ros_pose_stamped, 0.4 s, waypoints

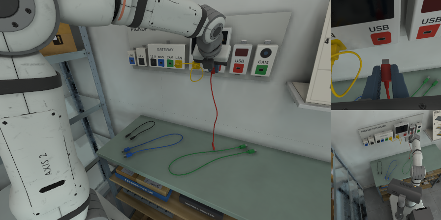R 627 -97 397, 73 7 -68, 6 -100 -3, 15. Base. Camera 44 -264 549, 72 50 -49, 55 -83 -4
pose: {position: {x: 0.6269, y: -0.0973, z: 0.3971}, orientation: {x: -0.916, y: -0.022, z: -0.400, w: 0.027}}
gripper: {position: 0.0147}
base: {forward: 0.0000, left: 0.0000, turn_left: 0.000}

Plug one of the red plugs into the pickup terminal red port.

pose: {position: {x: 0.6497, y: -0.0920, z: 0.4006}, orientation: {x: -0.921, y: -0.049, z: -0.385, w: 0.024}}
gripper: {position: 0.0000}
base: {forward: 0.0002, left: 0.0000, turn_left: 0.000}
